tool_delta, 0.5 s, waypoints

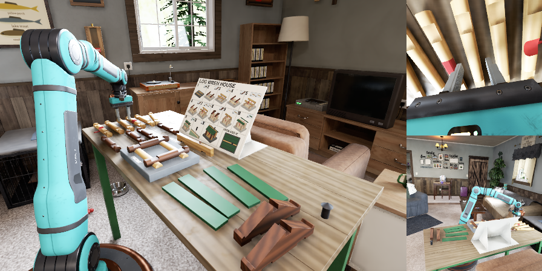R -454 354 1185, 0 100 0, -79 0 -61, 47. Camera 405, -1 37 93, 100 2 0

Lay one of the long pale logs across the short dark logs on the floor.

R499499533
